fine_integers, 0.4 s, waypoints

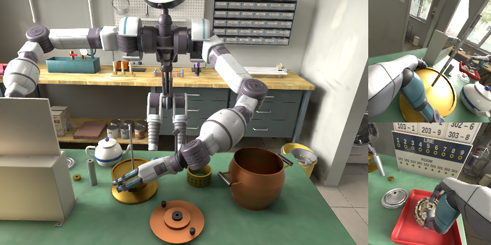R 572 -579 862, 5 39 -92, 100 -4 4, 10, tips 24 37 133, 28 78 136, 8 56 79. L 755 -80 897, -54 -59 -60, -75 67 1, 119, tips 25 30 143, 30 -146 144, 6 -141 147. Base. Camera 1518 78 1482, -90 2 -43, 1 100 2
57156,-57914,86157,-20575,-19824,-4573,996,2364,3681,13294,2826,7833,13596,845,5601,7904,75529,-7969,89670,9239,-20502,4488,11900,2491,3004,14291,3033,-14612,14423,630,-14113,14675,0,0,0

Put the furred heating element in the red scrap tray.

57114,-57864,84028,-20581,-19836,-4569,0,2558,5455,12516,3036,5830,12394,847,5611,7906,75368,-7763,89517,9175,-20538,4542,11900,2182,2847,14281,2933,-13212,14923,743,-13867,14737,-5,-12,-2
